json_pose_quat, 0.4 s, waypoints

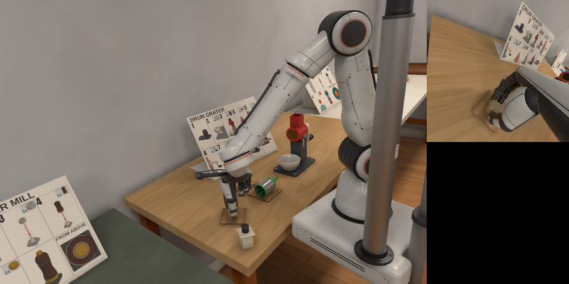R 382 258 862, 0 0 -100, 83 -55 0, 30, tips 21 36 177, 34 87 178, 9 88 178, -14 58 93, -30 55 85. Base. Camera -344 793 1480, 77 -52 -37, -59 -80 -11
{"arm": {"position": [0.382, 0.258, 0.862], "rotation": [0.000, 0.881, 0.472, -0.001], "gripper": 0.030, "thumb": [0.021, 0.036, 0.177], "index": [0.034, 0.087, 0.178], "middle": [0.009, 0.088, 0.178], "ring": [-0.014, 0.058, 0.093], "little": [-0.030, 0.055, 0.085]}, "base": [0.000, 0.000, 0.000]}

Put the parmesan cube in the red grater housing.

{"arm": {"position": [0.382, 0.257, 0.872], "gripper": 0.011, "thumb": [0.023, 0.059, 0.171], "index": [0.033, 0.079, 0.175], "middle": [0.008, 0.077, 0.174], "ring": [-0.015, 0.058, 0.087], "little": [-0.029, 0.056, 0.079]}}
